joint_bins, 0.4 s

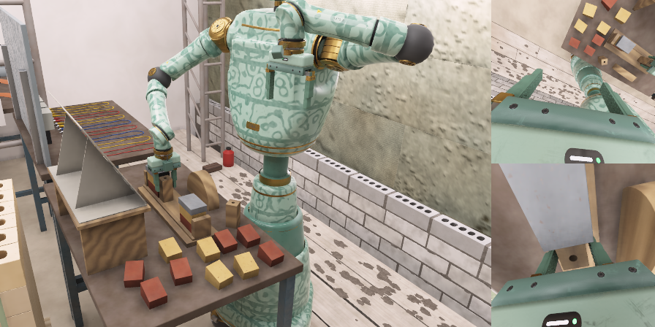R joints 44 47 -85 97 73 -77 4, 348 -243 76, 0 1 -100, -97 26 0, 55. L joints 117 65 -92 130 153 -122 108, 316 263 504, 1 0 -100, 0 -100 0, 110. Torso joints 473. Base. Camera 1200 895 800, -69 -60 -41, -67 75 2

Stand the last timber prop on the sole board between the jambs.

137 138 130 152 139 111 141 127 128 128 128 128 128 128 128 255 128 128 128 128
